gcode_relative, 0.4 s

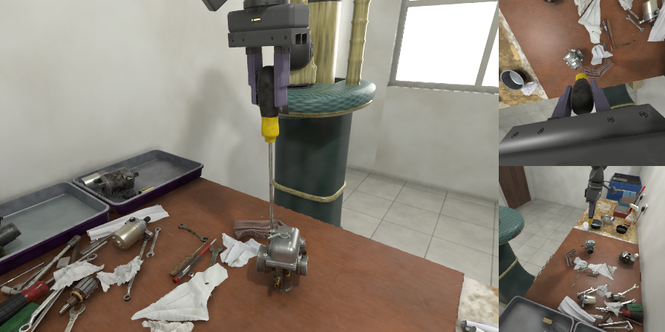R 547 239 347, 0 3 -100, -3 -100 -3, 33. Camera 926 498 437, -71 -57 -41, -61 79 -3

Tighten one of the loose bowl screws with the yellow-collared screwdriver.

G91 G1 X2.8 Y-0.5 Z0.0 A-0.6 B0.5 C-32.8 S23.5
